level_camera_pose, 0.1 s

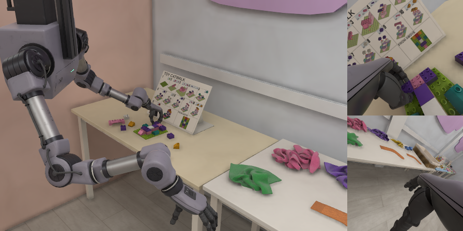R 63 715 815, 0 100 0, 100 0 -9, 96, tips 15 -12 123, 26 105 124, 5 106 125, -16 106 122, -40 102 103. L -96 898 1897, 1 100 0, -78 1 -62, 25, tips 15 -25 124, 22 -65 125, 5 -65 125, -12 -43 56, -28 -40 51. Base. Camera 910, 0 41 91, 100 -1 0
R516679454500600500600500491096t500500500i500500500m500500500r500500500l500500500 L476724724501600500422501438025t500500500i500500500m500500500r500500500l500500500 B500500500

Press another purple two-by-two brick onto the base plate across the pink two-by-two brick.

L476725724501600500422501438011t504465486i498519494m500518493
